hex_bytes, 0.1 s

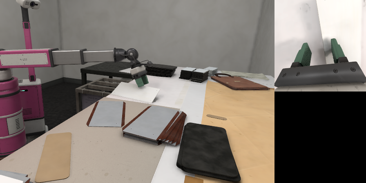R 47 314 1187, 39 90 -20, -49 2 -87, 52. Camera 377, 1 29 96, 100 -4 0

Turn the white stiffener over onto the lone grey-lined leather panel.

84889F76D7F48007FA7D4
